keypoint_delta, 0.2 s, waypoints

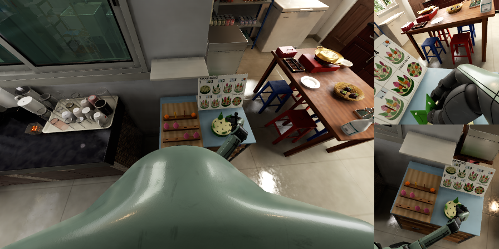R 312 779 506, -38 61 70, 92 30 24, 7, tips 19 42 149, 31 67 150, 8 69 150, -14 49 74. Camera 952, 0 86 50, 100 0 0

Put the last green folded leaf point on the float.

R533522505530505514518500505t500505498i500498499m500498499r500500500
